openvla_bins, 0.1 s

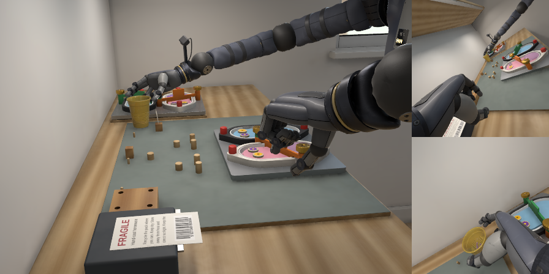R -188 -120 1155, -42 70 -58, -87 -14 47, 81, tips 15 -1 124, 23 96 126, 6 96 125, -10 40 66, -22 39 59. L 115 28 555, -20 75 63, 51 62 -59, 17, tips 15 -24 124, 15 -69 125, 6 -43 74, -10 -40 66, -21 -39 60. Base. Camera 360, -3 -94 -33

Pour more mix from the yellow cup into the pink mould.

126 132 127 127 129 129 212 128 126 128 128 128 128 128 128 128 128 128 128 128 128 128 128 128 128 128 128 128 45 128 128 128 128 128 128 128 128 128 128 128 128 128 128 128 128 128 128
